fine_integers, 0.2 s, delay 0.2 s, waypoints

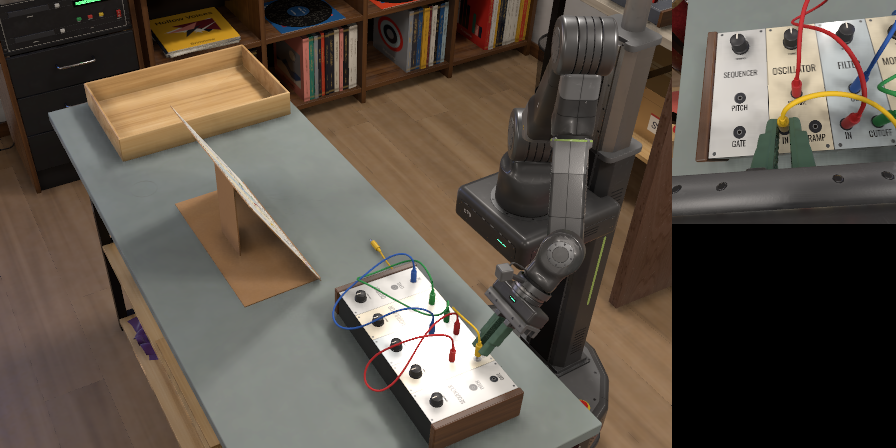R 478 368 960, 64 -4 -76, -7 -100 0, 11. Base. Camera 1241 1156 2118, -39 -67 -63, -87 50 0
47806,36828,96002,29293,-980,10696,1055,0,0,0

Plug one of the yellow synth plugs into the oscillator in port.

47778,36780,94956,29309,-981,10649,26,9,20,2
